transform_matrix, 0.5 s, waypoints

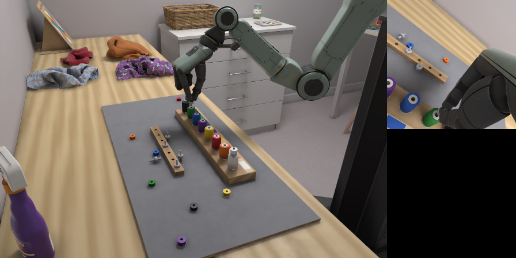R 592 -161 110, 1 0 -100, 100 6 1, 0, tips 19 41 149, 23 60 150, 8 53 80, -13 50 71. Camera 867 746 512, -26 -83 -48, -95 30 0
matrix: -0.060 0.998 0.015 0.592 0.998 0.060 0.001 -0.161 0.000 0.015 -1.000 0.110; gripper: 0.000; thumb: 0.019 0.041 0.149; index: 0.023 0.060 0.150; middle: 0.008 0.053 0.080; ring: -0.013 0.050 0.071

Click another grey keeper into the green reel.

matrix: -0.060 0.998 -0.010 0.593 0.998 0.060 0.009 -0.160 0.010 -0.010 -1.000 0.105; thumb: 0.020 0.047 0.148; index: 0.023 0.060 0.149; ring: -0.014 0.050 0.070
